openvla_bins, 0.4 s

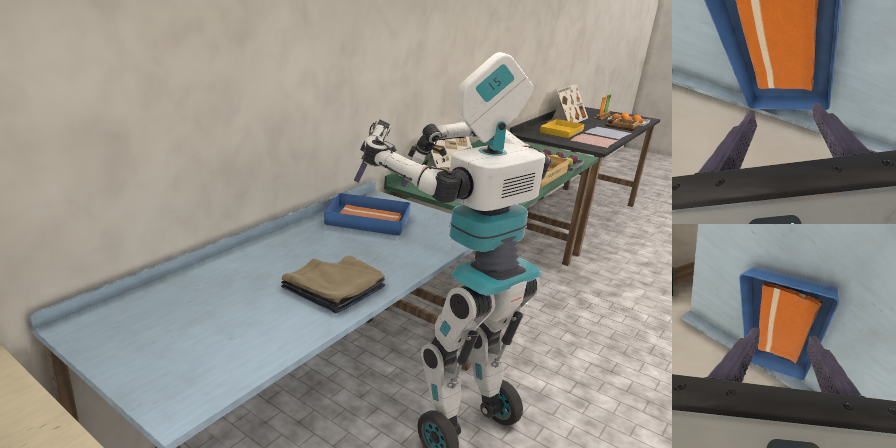R 309 -198 2520, -33 68 66, -29 59 -75, 72. L 108 -227 2575, -32 68 66, -29 59 -75, 84. Base. Camera 1880, 3 -91 -41

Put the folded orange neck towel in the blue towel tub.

170 120 102 128 128 127 219 171 120 102 129 128 129 220 128 128 128
